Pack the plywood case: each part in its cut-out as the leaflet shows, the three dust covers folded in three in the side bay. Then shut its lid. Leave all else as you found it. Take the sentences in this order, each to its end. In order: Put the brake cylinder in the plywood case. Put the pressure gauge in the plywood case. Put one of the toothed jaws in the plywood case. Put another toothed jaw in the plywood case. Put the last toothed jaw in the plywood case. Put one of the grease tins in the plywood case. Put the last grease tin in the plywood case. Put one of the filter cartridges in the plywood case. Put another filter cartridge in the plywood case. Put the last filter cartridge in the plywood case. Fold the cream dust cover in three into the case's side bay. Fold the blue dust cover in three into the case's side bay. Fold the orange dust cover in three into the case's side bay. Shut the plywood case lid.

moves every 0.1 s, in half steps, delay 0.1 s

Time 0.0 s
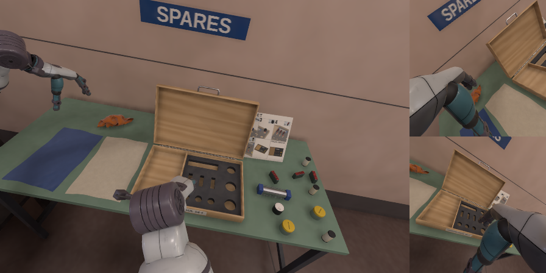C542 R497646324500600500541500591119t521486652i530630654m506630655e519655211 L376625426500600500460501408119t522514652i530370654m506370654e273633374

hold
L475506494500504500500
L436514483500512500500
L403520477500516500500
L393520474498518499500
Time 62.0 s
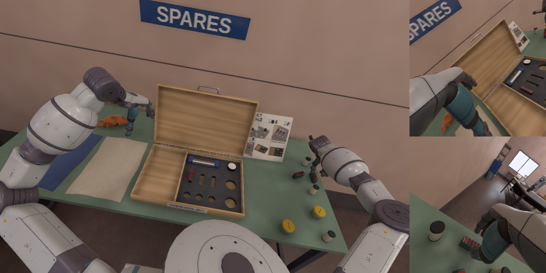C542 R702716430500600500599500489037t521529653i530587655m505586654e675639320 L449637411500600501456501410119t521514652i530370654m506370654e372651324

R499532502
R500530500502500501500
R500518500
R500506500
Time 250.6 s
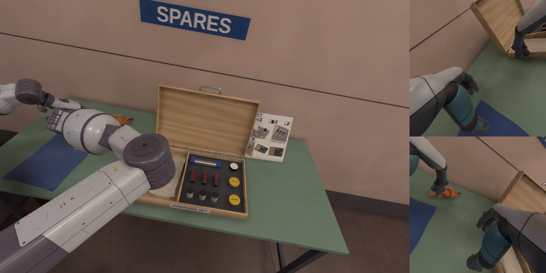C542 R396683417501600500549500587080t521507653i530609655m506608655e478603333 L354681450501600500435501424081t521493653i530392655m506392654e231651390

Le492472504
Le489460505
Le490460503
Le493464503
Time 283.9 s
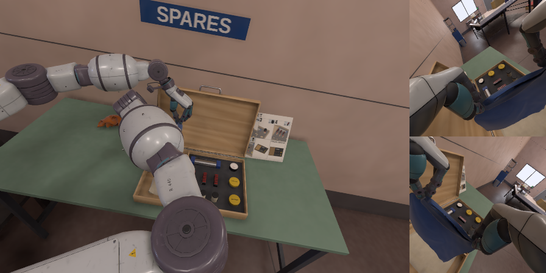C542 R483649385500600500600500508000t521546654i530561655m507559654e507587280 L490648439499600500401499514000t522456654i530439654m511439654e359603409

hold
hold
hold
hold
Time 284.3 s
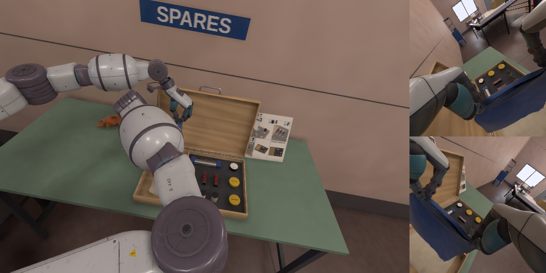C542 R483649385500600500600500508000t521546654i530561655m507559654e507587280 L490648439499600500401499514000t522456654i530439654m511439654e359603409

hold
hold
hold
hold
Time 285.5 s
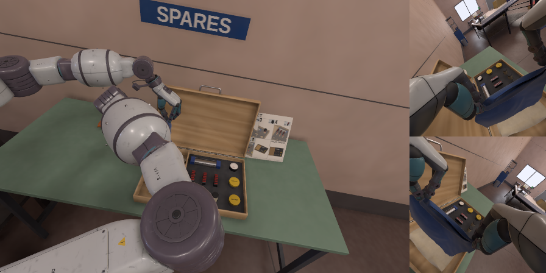C542 R470645383500600501600500510000t521546654i530561655m507559654e504580283 L475645437500600500401500510000t522456654i530439654m511439654e341601416

R435500515500492500500e472466539 L419510516497492500500
R428502522498492499500e474482550 L408512525497490500500
R423502528500490500500e472490556 L403514529498490499500
R422506533499488502500e471494558 L401522532499488502500
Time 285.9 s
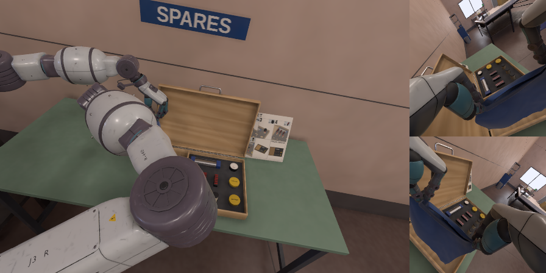C542 R457646386500600500599500515000t521546654i530561655m507559654e498573291 L458647439500600500400500504000t522456654i530439654m511439654e323600420

R425508535499486502500e468496558 L401522535499488502500
R433508535499488502500e467496555 L407520534499488502500
R437510533500488500500e470500552 L413522531500490500500
R443510531500490500500e470500548 L427518529500490500500
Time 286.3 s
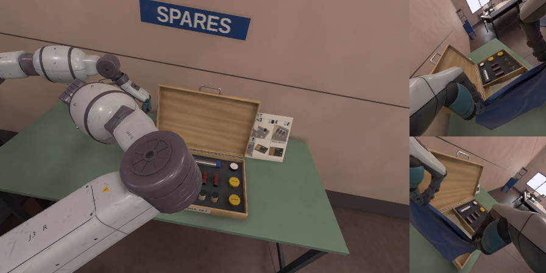C542 R441647393500600499597500524000t521546654i530561655m507559654e491572303 L437652446500600500400500496000t522456654i530439654m511439654e302602421

R452514525500492500500e476502540 L438520524499492502500
R468520521502494501500e483508530 L453530520499494502500
R479528519502494501500 L468536517500496500500
R483544517 L477550515499496502500
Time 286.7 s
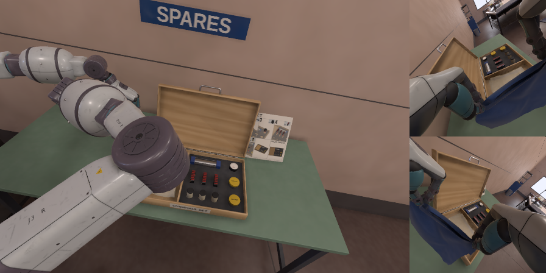C542 R430651399500600500595500530000t521546654i530561655m507559654e485573314 L423657452500600500401500489000t522456654i530439654m511439654e288605421

R484552515500496500500 L478554514499496502500
R481556513 L476558512
R477556508e489524529 L473558507500498500500e477522498
R468554504e482520532 L465554504e469516495
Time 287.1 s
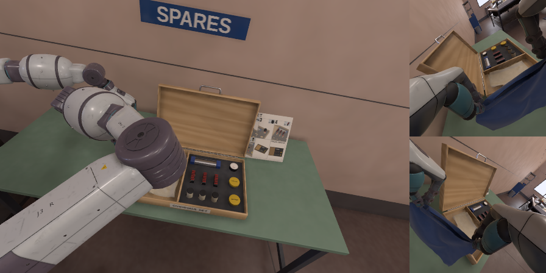C542 R426662402500600499595500533000t521546654i530561655m507559654e483579320 L418669454500600499401500487000t522456654i530439654m511439654e284611420

R456552500e479520536 L456550500
R444550496 L444550496
R436548493 L435548495
R428552490500498500500 L427552492
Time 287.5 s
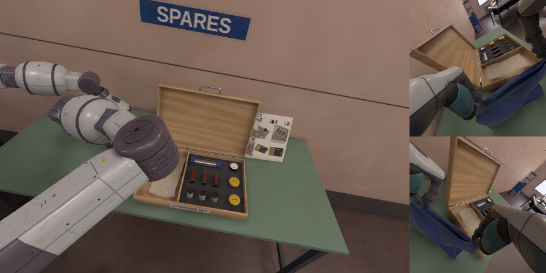C542 R418671402500600500595500533000t521546654i530561655m507559654e479583326 L410678454500600500401500487000t522456654i530439654m511439654e277613419

R424550489 L422550488
R421552487e449526554 L421548487
R419552486 L419550486500500500500e428514473
R422552485 L422550485e434512472
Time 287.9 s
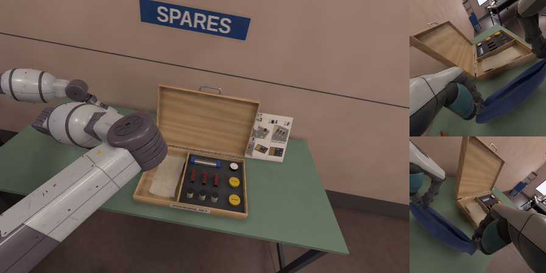C542 R400684399500600500594500533000t521546654i530561655m507559654e466591340 L392690452500600500401500486000t522456654i530439654m511439654e259619413

R425550488 L425550488e435514470
R432552488 L431552487e446516473
R438554490 L437552489
R446552493 L446546493
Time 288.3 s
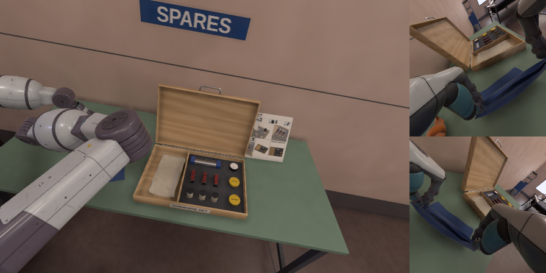C542 R384695396500600500594500533000t521546654i530561655m507559654e455599349 L376701448500600500401500486000t522456654i530439654m511439654e247622407

R451554492 L451544492
R456554493 L456536493
R459554492e476582520 L459530495
R461556492e490614510 L462526497
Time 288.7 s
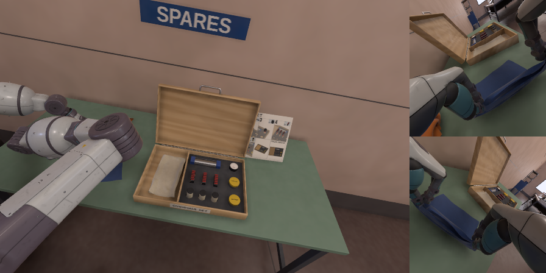C542 R374706394500600500594500533000t521546654i530561655m507559654e448611355 L366710447500600500401500486000t522456654i530439654m511439654e240625403

R467554494e493620503 L467524498
R482534497e496574499 L480514498
R492514497
hold
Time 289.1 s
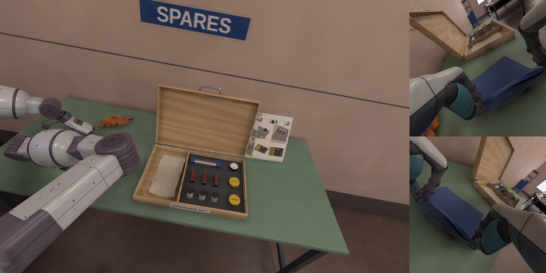C542 R369715393500600499594501533000t521546654i530561654m507559654e447627355 L360714446500600500401500486000t522456654i530439654m511439654e237625401

hold
R502500501
hold
L499500502
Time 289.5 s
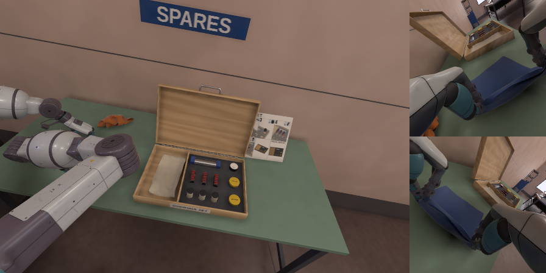C542 R368715393500600500594500533000t521546654i530561654m507559654e447627355 L360714446500600500401500486000t522456654i530439654m511439654e237625401

R499500502 L498500503
hold
hold
hold
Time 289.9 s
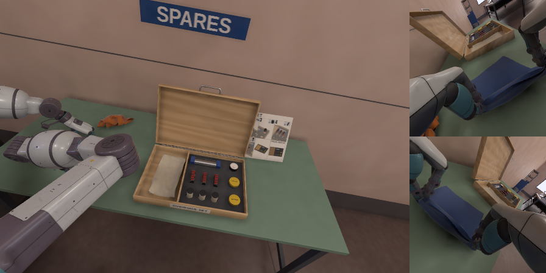C542 R368715393500600500594500533000t521546654i530561654m507559654e447627355 L360714447500600500401500486000t522456654i530439654m511439654e237625401

hold
R496500499t505535484i498479490m500493495e501512498 L496500499t503465485i498521490m496509495
R493500500t502511495i500502499m499511500e500524497 L491500499t501488494i499495500m496493499
R493500500t500481500i500527502m498529501e500528497 L491500499t499516500i500471503m497475502
R494498498t500469500i499532500m499535502e500528497 L494498498t499528500i500462501m499463501
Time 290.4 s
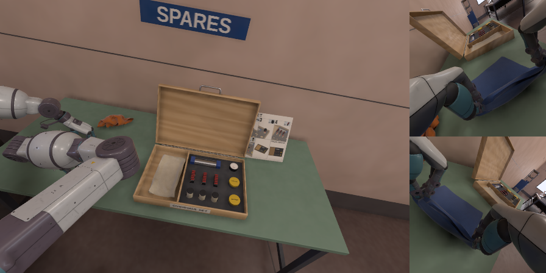C542 R367715393500600500594501533000t521548653i531565655m507565653e447629355 L359714446500600500401500486000t522454652i530435655m507436653e236625400

R496498499t500467500i499528499m500525500e501528496 L496498499t499532501i500470498m499469500
R496498499t500483499i499516498m500514499e502528494 Lt500517500i500486497m499484499
Rt500496499e502526494 L498498499t500505500i500497499m500496500
R498500499i500503500e504526495 L498498499
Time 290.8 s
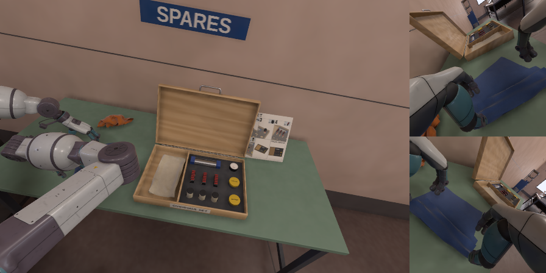C542 R367714393500600500594501533059t521517653i530597654m506597654e447635354 L358713446500600500401500486062t521483653i530401654m506401654e235625399

Re501516498 Lt500499500
R500496500 L502496501
R508494503e504482501 L508492503
R517490507t500500501e510466500 L514490505
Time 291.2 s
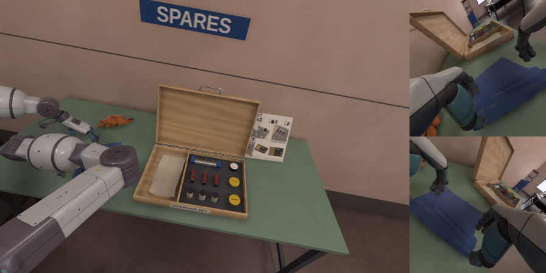C542 R366714393500600500594501533060t521517652i530598654m506598654e447638354 L358713446500600500401500486061t521483653i530401655m506401654e235625399

R529488511501498498500e518446498 L525486510500498500500
R538486515e522438496 L533486516500496500500
R547488517500498500500e530448489 L539486518500496500500
R548490520e534470483 L539492518501496498500
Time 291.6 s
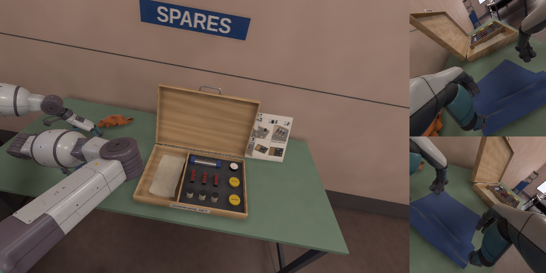C542 R373711396500600500594499534060t521517653i530598654m506598654e450629353 L364710449500600500401500485061t521483653i530401655m506401654e239625402

R546496518e533486482 L539496518501496498500
R544502517500498500500e530492482 L537504517
R544510517e530498482 L538510515500498500500
R549514518e530496482 L539514518500496500500
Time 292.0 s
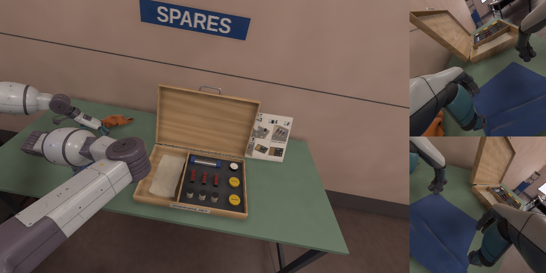C542 R384711400500600500593500536060t521517653i530598654m506598654e459624349 L373710453500600500402500482061t521483653i530401655m506401654e248625407

R549520518 L542520518
R552522520 L543524519501498498500e540504519
R552528520501498498500 L545528520501498498500
R555534520 L544532522503496500500
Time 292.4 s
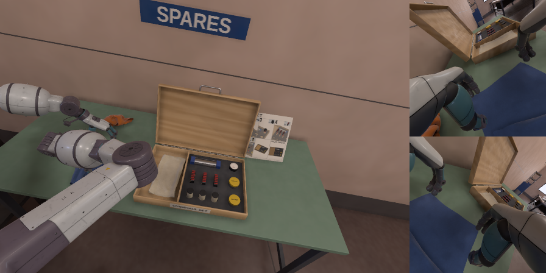C542 R395716404501600500593499536060t521517653i530598654m506598654e464624345 L382714457501600499402501480061t521483653i530401655m506401654e257627412

R556538521 L545540520
R555538520e528528475 L545538520501498498500
R535526513e520524482 L531526512501498498500
hold
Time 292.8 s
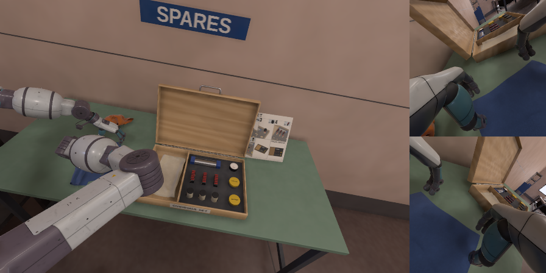C542 R405723408501600500593499536060t521517653i530598654m506598654e469628342 L390722461501600499402501479061t521483653i530401655m506401654e265630415

hold
hold
L498500499500500500500
hold
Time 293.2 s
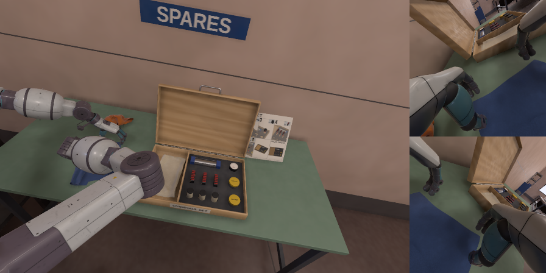C542 R405723408501600500593499536060t521517653i530598654m506598654e470629341 L390722461501600500402501478061t521483653i530401655m506401654e266631415

hold
R500502500
R498500499
hold
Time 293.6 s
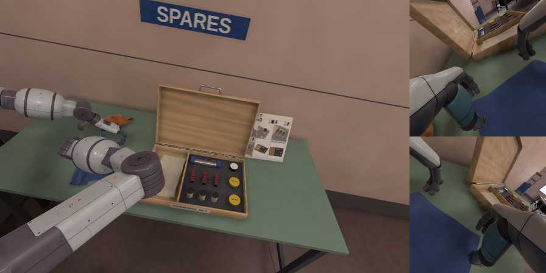C542 R405724408501600500593499536060t521517653i530598654m506598654e470629341 L390722461501600500402501478061t521483653i530401655m506401654e266631415

hold
hold
R490516503 L488514499
R483528507499502502500 L478526496499500502500
R485526507 L481528496
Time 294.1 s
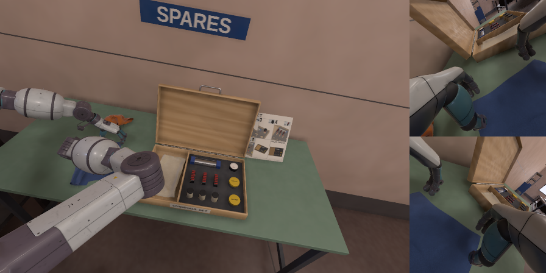C542 R404725408501600500593499536060t521518653i530598654m506598654e469630341 L390723461501600500402501478061t521483653i530401655m506401654e266631415

R494512505 L491516499
R499510502 L498510499
R501510498 L501508498
hold
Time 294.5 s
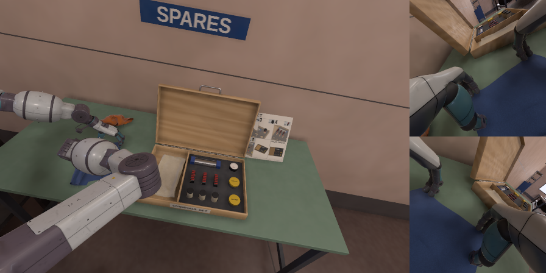C542 R402728409500600500593500536060t521518653i530598654m506598654e467633343 L387727461501600500402501478061t521483653i530401655m506402654e265633414

R500508500501500498500
hold
hold
Rt500502500i500498501m500499501 Lt501498501i500502500m500501501
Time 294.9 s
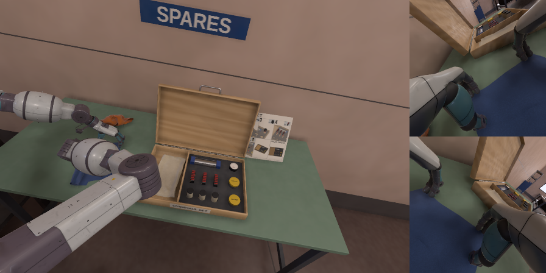C542 R402728409500600500594500535060t521518653i530598655m506598654e467634342 L387727460501600500402501478060t521483653i530402655m506402654e265633414

Rt500505500i500495500m500495500 Lt500495500i500505500m500505500
Li500505500
Ri500495500m500495500 Lt500495500i500505500m500505500
Rt500505500i500495500m500495500 Lt500496500i500506500m500505500
Ri500495500m500495500 Lt500496500
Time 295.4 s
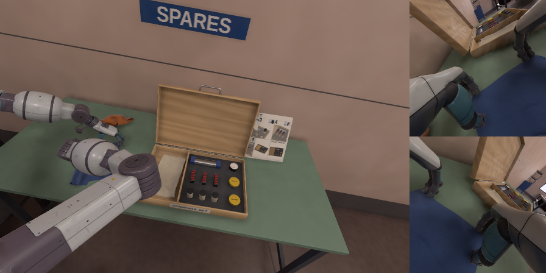C542 R402728409500600500593500536052t521520653i530593655m506593654e467634342 L387727460501600500402501478051t521479653i530407655m506407654e265633414

Rt500505500i500495500m500495500 Lt500495500i500506500m500505500
Rt500505500i500495500m500495500 Li500506500m500504500
Rt500505500i500495500m500495500 Lt501495500i500506500m500504500
Rt501506500i500495500m500495500 Lt501495500i500506500m500505500
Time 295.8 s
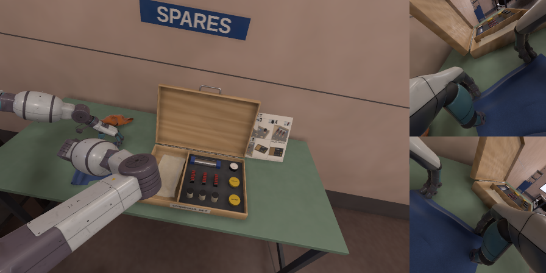C542 R402728409500600500593500536042t521523654i530586655m506586654e467634342 L387727460500600500402500478041t521475653i530414655m506414654e265633414

Rt501506500i500495500m500495500 Lt500495500i500506500
Rt501506500i500495500m500495500 Lt500495500i500506500m500504500
Rt500506500i500495500m500495500 Lt500494499i500507499m500505500
Rt500507500i500495500m500495500 Lt500494499i500507499
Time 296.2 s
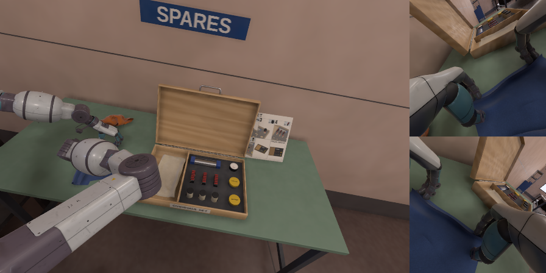C542 R402728409500600500593500536033t521527654i530581655m506580654e467634342 L387727460500600500402500478032t521471654i530420655m506418654e265633414

Rt500507500i500495500m500495500 Lt500494500i500506500m500505500
Rt500507499i500495500m500495500 Li500504500m500504500
Rt501508499i500494500m500495500 Lt500496500i500505500m500504500
Ri500494500m500495500 L502508501t500494500i500506500m500505500
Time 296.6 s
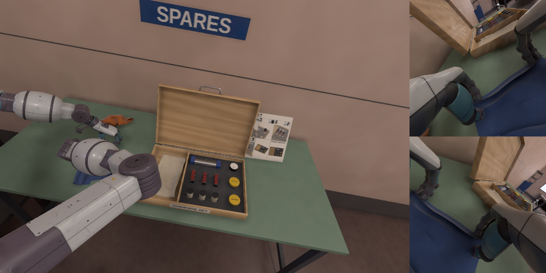C542 R402728409500600500593500536021t521533653i530575655m506574654e467634342 L387727460500600500402500478021t521467654i530427655m506424654e265633414

Rt500505500i500494500m500495500 Lt500493500
Rt500504500i500494500m500495500 Lt500493500i500506500m500505500
Rt500505500i500494500m500495500 Lt500493499i500506499m500505500
Rt500506500i500493500m500495500 Lt500492499i500507499m500505500
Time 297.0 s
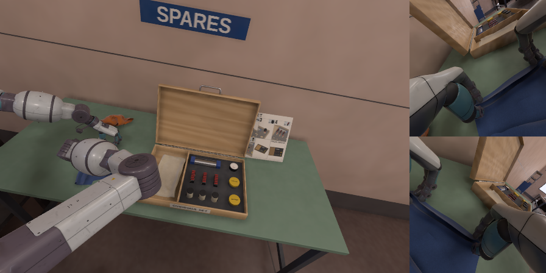C542 R402728409500600501593499535009t522538653i530568655m506568655e467634343 L387727460500600500402500478011t521462654i530433655m506429654e265633414

Rt500506500i500493499m500495500 Lt500492499i500506499m500505500
Rt500505500m500495500 Lm500505500
Rt500506500 Lt500493500m500505500
Rt500502499i500497499m500499499 Lt500498499m500505499
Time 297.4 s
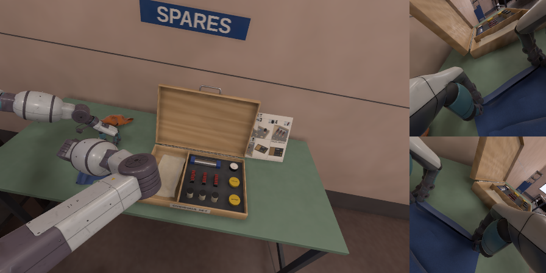C542 R402728409500600501593500536000t522543654i530563655m506562655e467634343 L387727460500600500402500478001t521458654i530437655m506435655e265633414

Rt501516495i499488496m500495497 Lt501483495i499511496m500505497
Rt503530488i499480491m501490495 Lt503469488i498520491m500509495
Rt505540482i498473487m501487493 Lt505459482i497526487m501512493
hold
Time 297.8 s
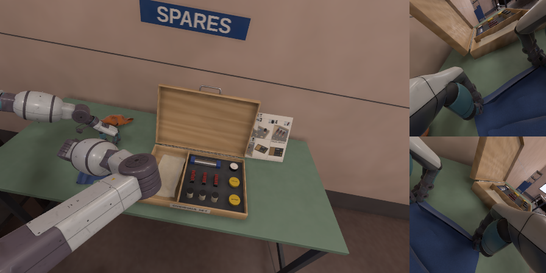C542 R402728409500600501593500535000t521546653i528562655m505558653e467634343 L387727460501600500402500478000t521456654i530439654m506441652e265633414

hold
Rm503491495 Lt505460481i497526487
Ri498477488
hold
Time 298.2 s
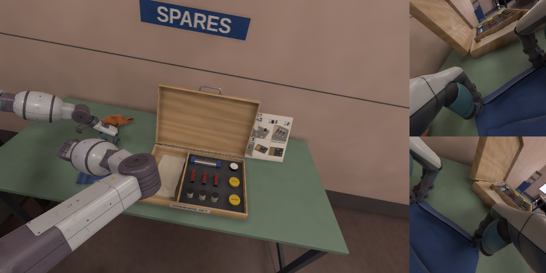C542 R402728409501600501594499535000t520547653i530558653m507558653e467634343 L387727460501600500402501478000t522455654i531439655m507442652e265633414

L498508503
Lt505460481
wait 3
R501506498
hold
L498506503
R501504498
hold
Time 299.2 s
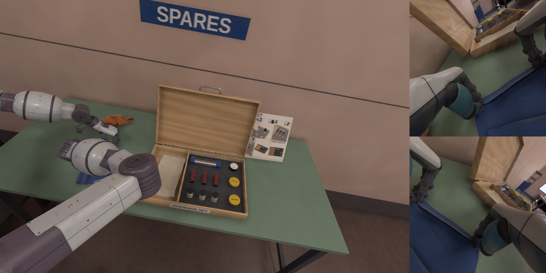C542 R402728409500600501594499535000t520547653i530559654m507559653e467634343 L387726460501600500402501478000t521455654i530439655m507442652e265633414

Rm500489494
L498504503
hold
R501504498m502490494
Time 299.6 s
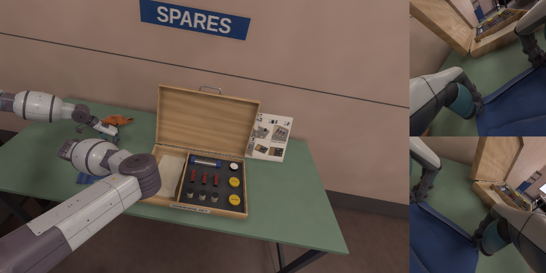C542 R402728409500600501594499535000t520547653i530559654m505557653e467634343 L387726460501600500402501478000t521455654i530439655m507442651e265633414

hold
hold
hold
hold
R500496500 L499496502
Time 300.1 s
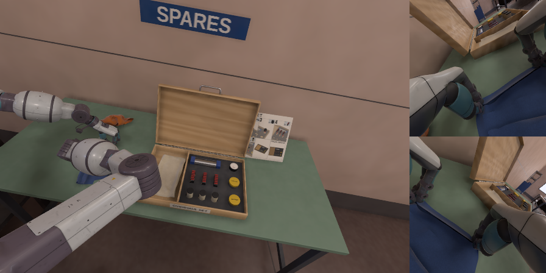C542 R402728409500600501594499535000t520547653i530559654m508558653e467634343 L387726460501600500402501478000t521455654i530439655m507443651e265633414

R500486500e502486501 L499488502
R501476498e503480500 L500478503e497482500
R500470497e503480500 L499468502t506468484m500506497
R498460499e506476499 L498458499
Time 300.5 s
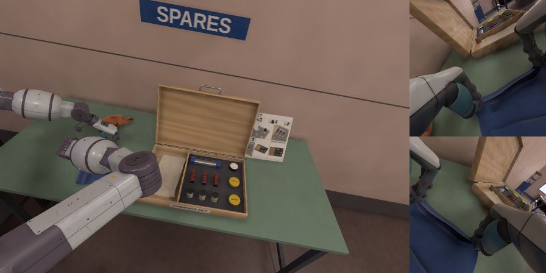C542 R402725409501600500593499536000t520547653i530558654m508558653e467631343 L387723461501600500402500478000t520448651i530441654m507444650e264631414

R496456499e504474501 L497456500
R497468500 L497470500
hold
L500502500t504480492i498512493m500499499
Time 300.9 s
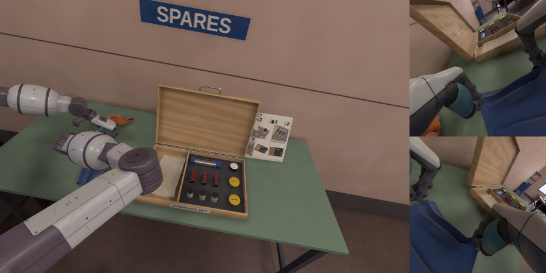C542 R402717409501600501593499536000t520547653i530558654m508558653e468627343 L387716460501600500402501478000t520448651i530440654m506444651e262628414

hold
Lt505475489i499517491m500502499
Lt505472486i500521489m500504498
Lt505479490i502517492m500502499
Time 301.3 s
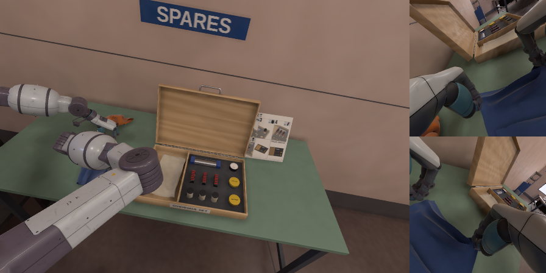C542 R402718409501600500593499536000t520547653i530558654m508558653e468627343 L387716461500600500402500478000t519446651i527436654m506442651e262628414

L503504500500504500500t504485492i502513494m499497500
L510508497500510500500t501505498i501493500m498485503
L512510497500514500500t499525502i499474503m497474505
L514510495500514500500t499530503i500474502m498478504
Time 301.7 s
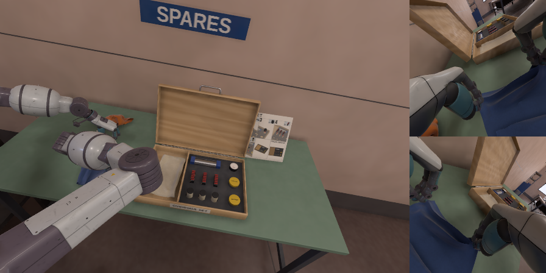C542 R402718409501600500593499536000t520547653i530558654m508558653e468627343 L388717460500600500401500483000t520447649i532434654m504433652e263629414

L514510495500514500500t500523503i499480501m501482502
L514510495500516500500i499493499m502491500
L512510497501516498500
L514510495501514498500t501500500i499500499
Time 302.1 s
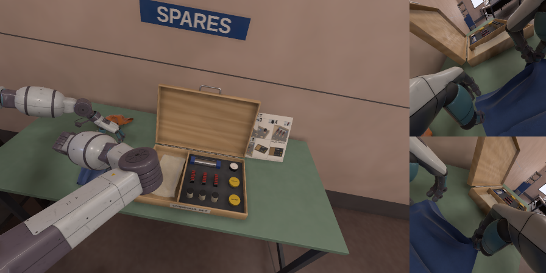C542 R402718409501600500593499536000t520547653i530558654m508558653e468627343 L391719459501600500400501494043t520474652i531410655m505411655e267631415

L512512494500514500500i499501500m501500500
L514508495500514500500e521506505
L510512497500512500500t500499501i500501500
L504516501
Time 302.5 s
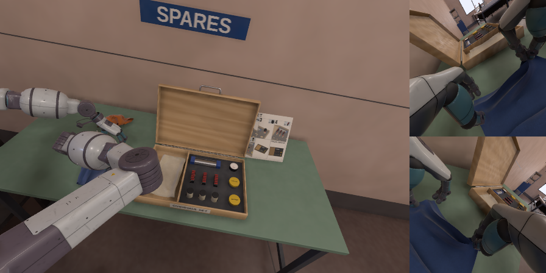C542 R402718409501600500593499536000t520547653i530558654m508558653e468627343 L393721458501600500400501504043t521474652i530411655m506410655e270634416

L500522500i500501499m500501499
L500520500
L500518500
L500514500
